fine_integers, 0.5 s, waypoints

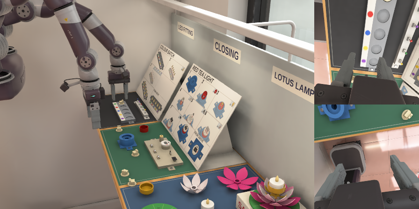R 375 -297 160, 1 0 -100, 0 -100 0, 94. L 543 39 101, 0 1 -100, 100 -8 0, 46. Base. Camera 236 -1475 700, 28 88 -39, 95 -31 -2
37547,-29732,15982,31376,26,111,9400,54344,3904,10133,-22962,-21277,-113,4645,0,0,0

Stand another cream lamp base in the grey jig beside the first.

37519,-29744,15989,31380,25,117,9400,50995,-8513,8320,-23516,-20709,27,4645,0,2,-1
